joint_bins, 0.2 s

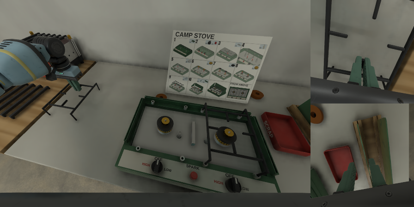R joints 121 74 -76 65 -97 108 2, 463 -646 1050, 0 0 -100, -22 -98 0, 28. L joints 110 40 -83 53 85 -90 1, 642 397 913, 0 -1 -100, 21 98 -1, 5. Torso joints 416. Base. Head 0 49. Camera 187 0 1320, 65 0 -76, 0 -100 0

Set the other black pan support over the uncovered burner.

128 128 128 128 128 128 128 66 132 130 129 133 128 123 131 1 128 128 128 128 128 128
